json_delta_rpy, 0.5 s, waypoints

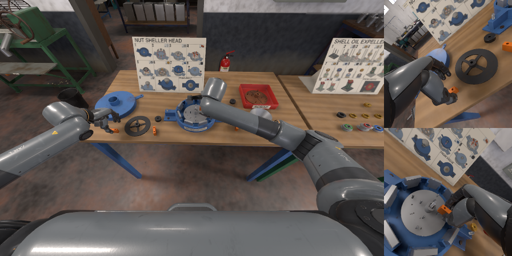R 602 -63 69, 0 1 -100, 100 -1 0, 6, tips 17 35 123, 24 58 124, 6 56 124, -14 42 56. L 496 382 53, 1 -2 -100, -100 6 -1, 49, tips 17 -14 123, 26 -79 125, 6 -80 124, -13 -40 66. Base. Head 0 54. Camera 123 0 553, 58 0 -81, 0 -100 0

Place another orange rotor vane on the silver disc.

{"right": {"position": {"x": 0.0, "y": 0.0, "z": 0.2}, "rotation": {"roll": 0.0, "pitch": -0.4, "yaw": 0.4}, "grip": 0.00, "thumb": {"thumb_x": 3.1, "thumb_y": 25.2, "thumb_z": -10.4}, "index": {"index_x": -1.0, "index_y": -13.8, "index_z": -5.8}, "middle": {"middle_x": 0.0, "middle_y": -12.8, "middle_z": -6.4}, "ring": {"ring_x": 0.1, "ring_y": 0.0, "ring_z": -0.1}}, "left": {"position": {"x": -4.6, "y": 19.2, "z": -3.6}, "rotation": {"roll": 0.5, "pitch": 0.0, "yaw": 2.1}, "thumb": {"thumb_x": -0.1, "thumb_y": -0.3, "thumb_z": 0.0}, "index": {"index_x": -0.1, "index_y": -0.6, "index_z": 0.1}, "middle": {"middle_x": 0.0, "middle_y": -0.4, "middle_z": 0.1}, "ring": {"ring_x": -0.3, "ring_y": -0.6, "ring_z": -0.6}}, "head": {"pan": 1.0, "tilt": -0.8}}
